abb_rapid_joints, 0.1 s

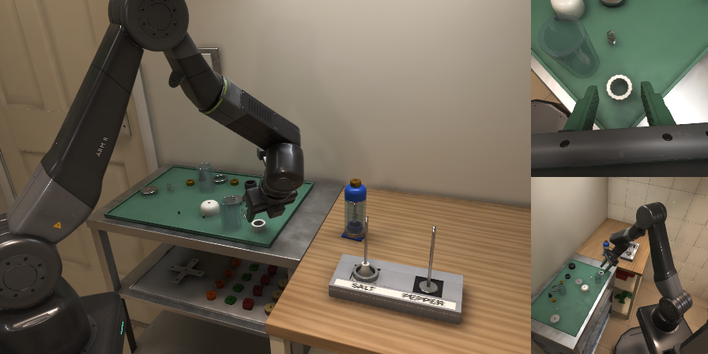R joints -22 47 84 50 56 -114, 494 281 64, -16 62 -77, 97 25 0, 48. Torso joints 475. Base. Camera 364 -651 603, 14 89 -43, 98 -19 -7
MoveAbsJ [-21.9,46.7,83.8,49.9,55.8,-114.4], vmax, fine, tool0;
g_MoveTo 48.2;
Set_torso [474.8];
Set_base [0.0,0.0,0.0];

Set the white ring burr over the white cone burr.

MoveAbsJ [-22.3,47.1,83.2,50.2,56.4,-114.6], vmax, fine, tool0;
Set_base [-0.2,0.0,0.0];
